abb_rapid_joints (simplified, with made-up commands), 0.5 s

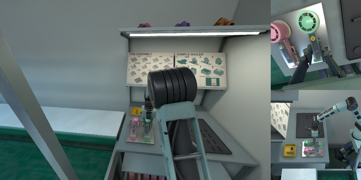R joints -19 26 -19 102 11 54 2, 511 28 60, 0 0 -100, -13 -99 -1, 23. Torso joints 235. Camera 11 133 605, 91 -3 -41, -3 -100 0
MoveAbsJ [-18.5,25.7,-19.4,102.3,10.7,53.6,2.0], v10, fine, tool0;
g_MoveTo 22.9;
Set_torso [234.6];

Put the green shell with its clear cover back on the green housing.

MoveAbsJ [-19.3,27.8,-20.7,102.7,12.3,51.9,0.6], v20, fine, tool0;
g_MoveTo 12.0;
Set_torso [233.5];
